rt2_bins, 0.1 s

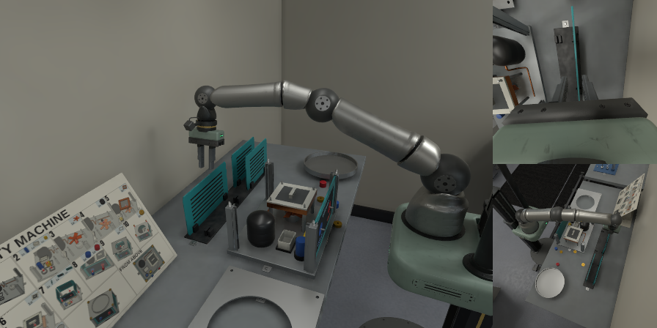R 735 126 204, -1 20 -98, 100 3 0, 28. Base. Camera 174 906 671, 42 -79 -44, -90 -44 -5

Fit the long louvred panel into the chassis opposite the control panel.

0 128 128 126 129 129 128 191 128 128 128
